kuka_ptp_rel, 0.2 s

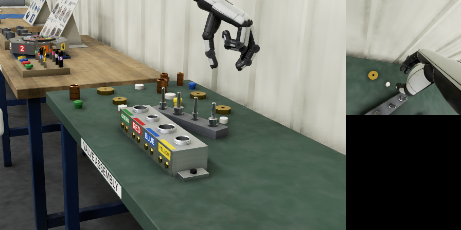R joints 38 31 76 -23 43 8, 655 -466 1025, 0 0 -100, 65 -76 0, 47, tips 21 32 177, 34 101 178, 9 101 177, -14 57 94, -30 56 84. Torso joints 500. Base. Camera -371 -1202 1275, 71 64 -31, 68 -73 3

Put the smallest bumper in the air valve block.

PTP_REL {A1 0.00, A2 0.42, A3 0.40, A4 0.03, A5 -0.94, A6 0.55}
SET_torso({t1 -18.0})
